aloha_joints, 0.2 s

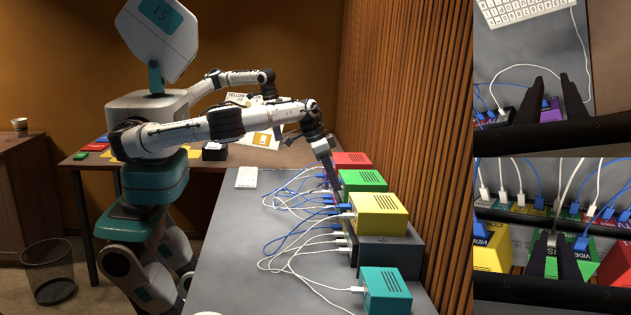R joints 106 20 -104 73 88 -72 54, 644 -107 166, 41 0 -91, -2 100 0, 16. L joints 120 67 -108 107 97 -87 34, 466 340 189, 21 -2 -98, 9 100 0, 30. Torso joints 312. Base. Camera 454 -1187 634, -10 94 -33, 99 10 -2
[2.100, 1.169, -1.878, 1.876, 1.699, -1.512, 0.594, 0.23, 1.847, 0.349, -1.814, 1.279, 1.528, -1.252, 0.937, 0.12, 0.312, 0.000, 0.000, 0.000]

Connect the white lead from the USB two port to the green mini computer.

[2.096, 1.164, -1.879, 1.867, 1.699, -1.509, 0.590, 0.23, 1.845, 0.350, -1.817, 1.276, 1.498, -1.222, 0.943, 0.00, 0.312, 0.000, 0.000, 0.000]
